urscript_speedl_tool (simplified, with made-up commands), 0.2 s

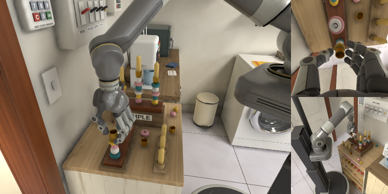R -106 420 503, 0 100 0, 95 0 -33, 36, tips 0 -31 176, 30 28 178, 0 29 178, -30 28 178. Base. Camera 564, 1 48 87, 100 -2 0

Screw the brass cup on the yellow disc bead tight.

speedl(in_tool([-0.002, 0.001, 0.001, 0.00, 0.01, -0.43]), a=5)
rq_move(195)
set_thumb([0.000, 0.000, 0.000])
set_index([0.000, 0.000, 0.000])
set_middle([0.000, 0.000, 0.000])
set_ring([0.000, 0.000, 0.000])
set_base([0.000, 0.000, 0.00])
